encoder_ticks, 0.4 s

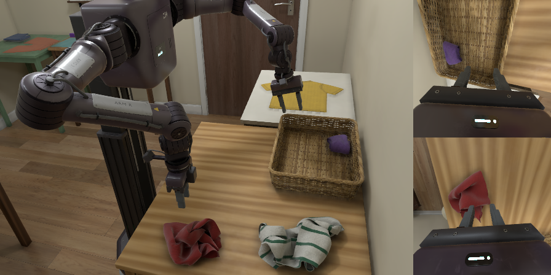R joints 94 85 -126 128 -63 -19 -58, 288 -326 139, 0 1 -100, -11 99 1, 36. L joints 85 44 -102 95 -65 -16 49, 546 200 184, 26 0 -96, -96 0 -26, 53. Torso joints 816. Base. Camera 621 -984 820, -29 79 -54, 95 30 -8
3112,3012,617,3503,1331,1836,1392,36,3018,2551,892,3132,1307,1860,2602,53,816,0,0,2048

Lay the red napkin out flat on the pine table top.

3021,3013,598,3486,1428,1779,1291,39,3100,2534,849,3222,1195,2012,2729,53,816,0,0,2048
